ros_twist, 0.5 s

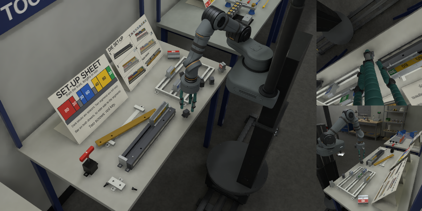R 302 273 944, 0 0 -100, -19 98 0, 53. Base. Camera -219 1428 2295, 36 -58 -73, -85 -53 0

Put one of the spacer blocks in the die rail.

twist: {linear: {x: 0.000, y: 0.004, z: -0.056}, angular: {x: 0.00, y: -0.03, z: -0.01}}
gripper: {position: 0.053}
cmd_vel: {linear: {x: 0.000, y: 0.000}, angular: {z: 0.000}}
